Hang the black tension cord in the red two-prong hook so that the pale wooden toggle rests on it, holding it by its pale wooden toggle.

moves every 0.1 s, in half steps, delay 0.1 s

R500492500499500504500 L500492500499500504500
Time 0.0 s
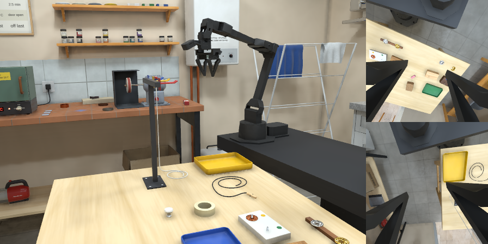C511 R529519581502600501541500409066 L627519367501600501541500409066

R504506482499500502500
R508528454500500500500
R516552419
R522572387
R528580370500494500500
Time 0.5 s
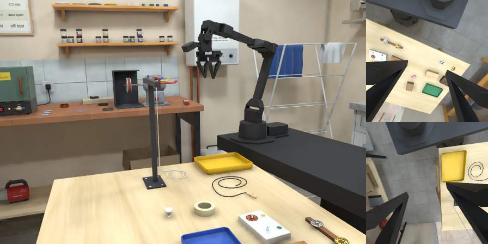C511 R530522576502600501540500408066 L627519367501600501541500409066

R534582361
R533576357497494501500
R532570352497496503500
R532566352497494503500
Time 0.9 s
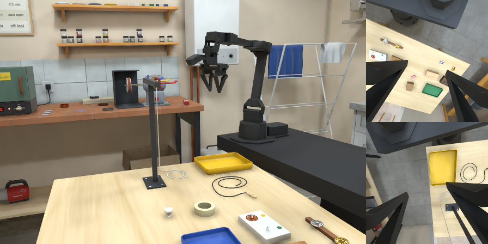C511 R534535555502600502541501409066 L627519367501600501541500409066

R532568352
R530566352495494502500
R529566349
R528564347495494502500
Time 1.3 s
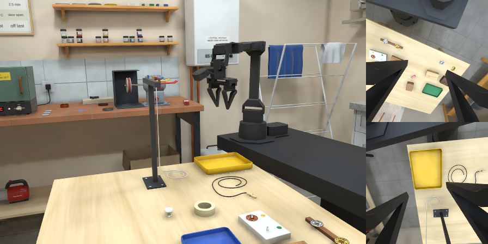C511 R539548533502600502543501410066 L627519367501600501541500409066

R531564345
R531564345492494504500
R532564348492494504500
R533564351495492502500
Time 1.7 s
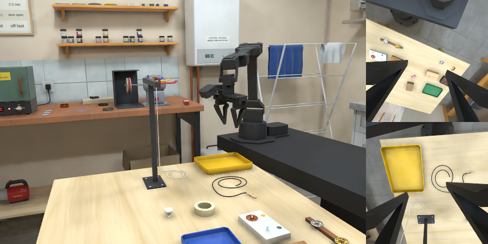C511 R543560511502600503545502411066 L627519367501600501541500409066

R534566355
R530570358497492501500
R528572359
R523572374495494502500
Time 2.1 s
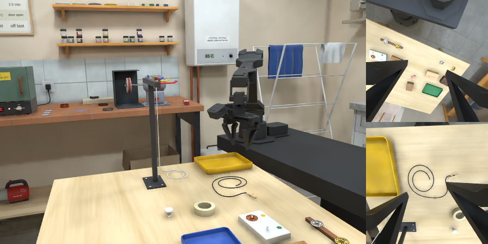C511 R547574489501600503549502413066 L627519367501600501541500409066

R522568395493494502500
R517554421
R511538444
R507520462
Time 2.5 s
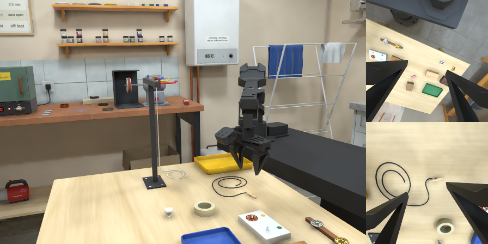C511 R551589472501600503552502414066 L627519367501600501541500409066

R504506476493500502500
R503496484
R505486487
hold
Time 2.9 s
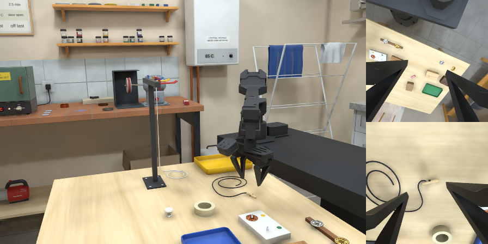C511 R551593470501600503552502414066 L627519367501600501541500409066

hold
R506488494
R506510494495502502500
R509536493495506502500
R509546493
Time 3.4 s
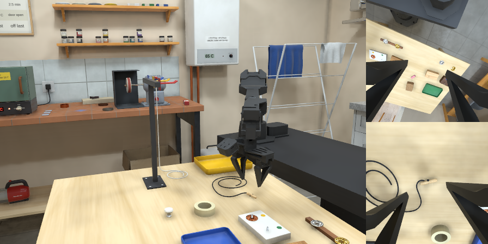C511 R551595469501600501551501414066 L627519367501600501541500409066

R509546493
R506532494
R505520493
R504506495
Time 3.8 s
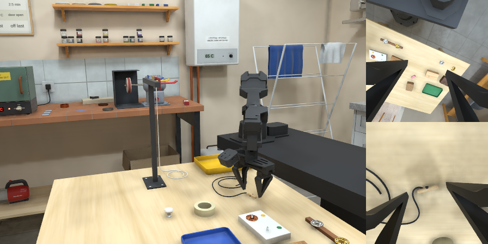C511 R552603469500600501550501413066 L627519367501600501541500409066

hold
hold
R504494495497500501469
hold
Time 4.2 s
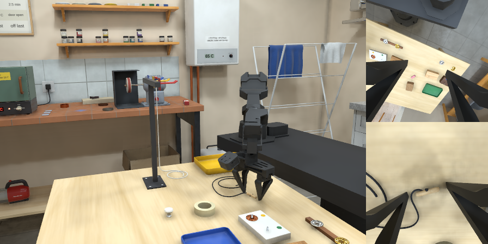C511 R552604469500600501550501413066 L627519367501600501541500409066

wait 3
R504494495497500501495
hold
hold
R498444495495496502500
R491392497492486506500
R484348503490458509500
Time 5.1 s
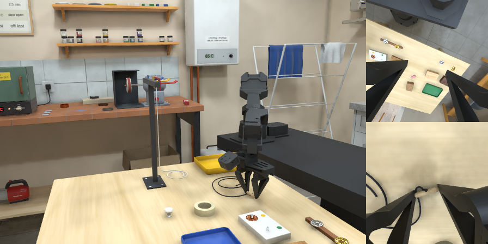C511 R552604469500600501549501413039 L627519367501600501541500409066

R478314501487428514500
R477320507488406521500
R477340511493400527500
R475356512495398532500
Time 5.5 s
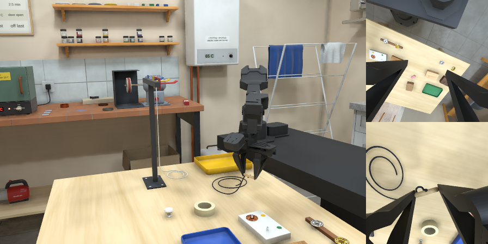C511 R550587471495600500575504434039 L627519367501600501542500409066

R476366513498398535500
R475370512501400539500
R469372515505402540500
R467374516509404541500
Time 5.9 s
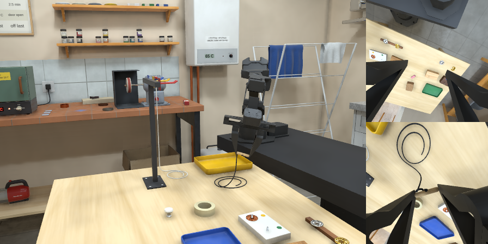C511 R545571474480598496597519486039 L627519367501600501542500409066

R468376519513406543500
R468378519518408546500
R469380521521410548500
R469382523525412549500
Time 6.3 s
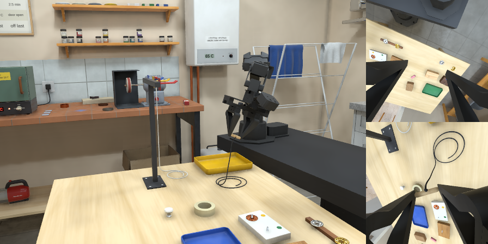C511 R540558477464593491584537540039 L627519367501600501542500409066

R466382524529416550500
R464382525532420554500
R462382525535424557500
R460382524537428557500
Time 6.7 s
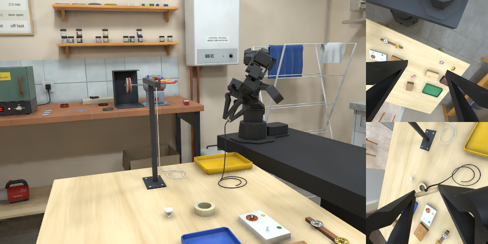C511 R534545480447584487544540580039 L627519367501600501542500409066

R456380523540432561500
R447380526542440561500
R437378529541448565500
R427370532529464567500
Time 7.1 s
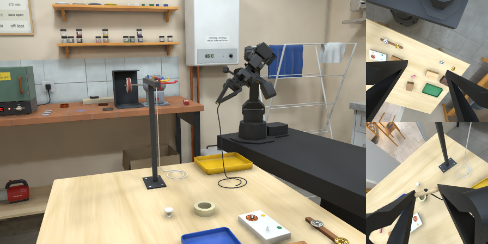C511 R527533483430569483498522598039 L627519367501600501542500409066

R417366532512480568500
R411370530497492563500
R415384525489498556500
R428410513487500542500
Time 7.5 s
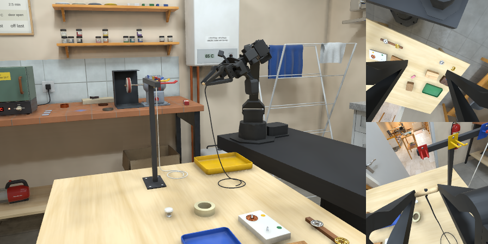C511 R516518486413545479478502597039 L627519367501600501542500409066

R442434501488500528500
R462454499492500516500
R475468498495500509500
hold
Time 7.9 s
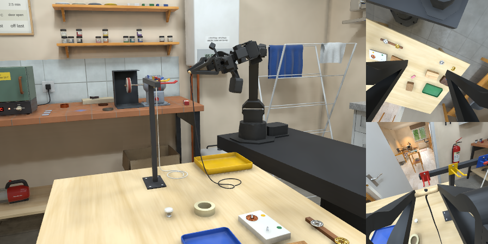C511 R507510487407530478477501597039 L627519367501600501541500409066

hold
hold
hold
hold
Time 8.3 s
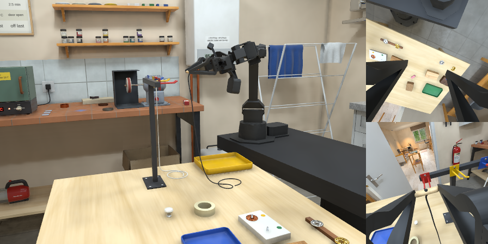C511 R506510486407529477477501597039 L627519367501600501542500409066

hold
R493474502
R483478500
R471482498497500503500
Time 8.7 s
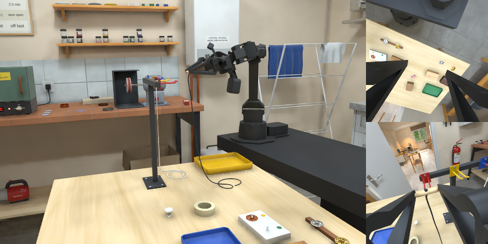C511 R505510486407529477477501597039 L627519367501600501542500409066

R456482498
R444482495
R439482493
R438482491
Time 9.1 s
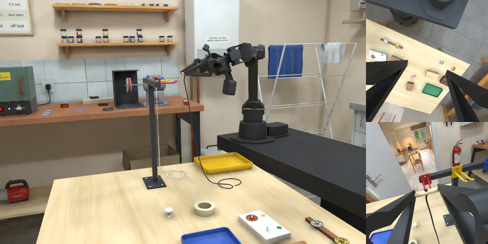C511 R501512485407529477476500597039 L627519367501600501542500409066

R439482487
R444484485
R458496487
R473504493497500503500
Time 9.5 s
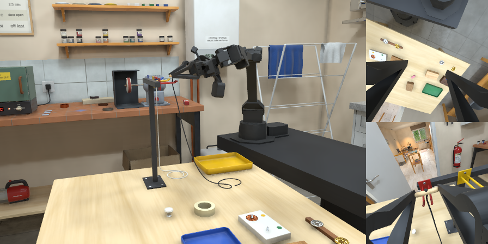C511 R492513483407529478477500597039 L627519367501600501542500409066

R486504497
R493496502
hold
hold
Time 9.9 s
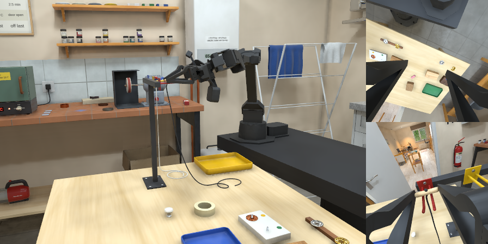C511 R489516481407529477476500597039 L627519367501600501542500409066

hold
hold
hold
R502468505494500504500
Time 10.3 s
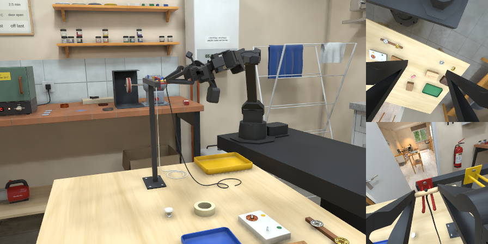C511 R489516481407528477476500597039 L627519367501600501542500409066

hold
hold
hold
hold
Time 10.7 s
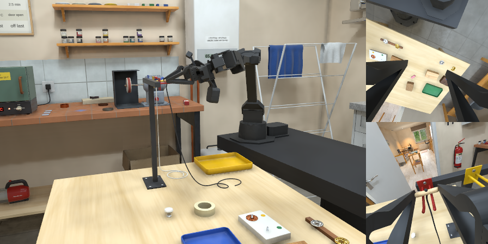C511 R489516481407528477476500597039 L627519367501600501542500409066

R502468505495500502521
hold
hold
hold
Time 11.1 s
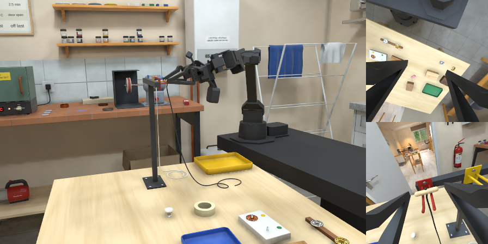C511 R489516481407528478476500597060 L627519367501600501542500409066

R506470506
R518476510495500502500
R540476518
R573466528
R603448532494498504500
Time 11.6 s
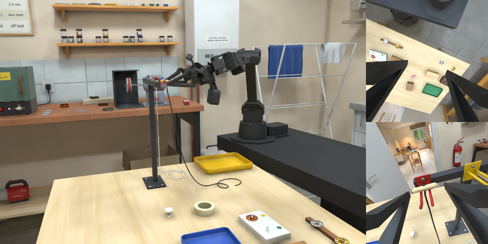C511 R490519482407530479477499597060 L627519367501600501542500409066

R619440535
R617444535
R601448533
R573452528
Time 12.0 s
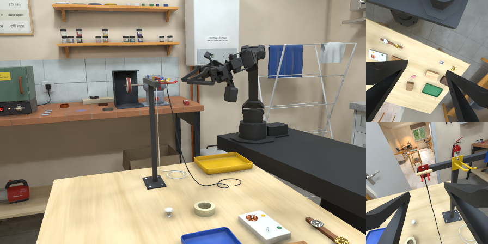C511 R508516486407530478476499597060 L627519367501600501542500409066

R543458521
hold
hold
hold
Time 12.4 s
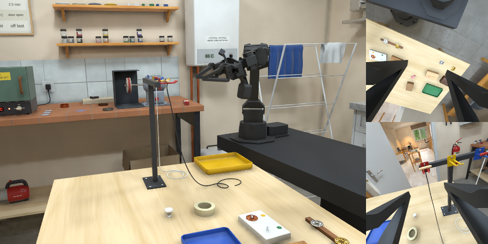C511 R514515487407530478476498597060 L627519367501600501542500409066

hold
hold
hold
hold
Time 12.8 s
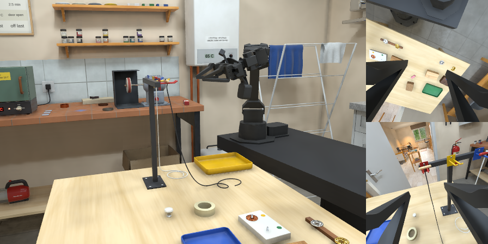C511 R514515487407530478477498597060 L627519367501600501542500409066

hold
hold
hold
hold
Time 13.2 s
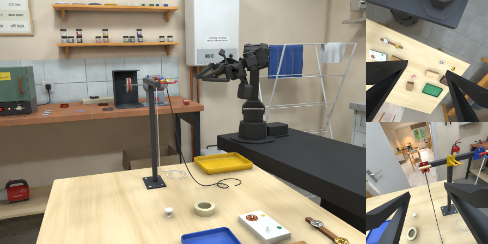C511 R514515487407530478477498597060 L627519367501600501542500409066

done
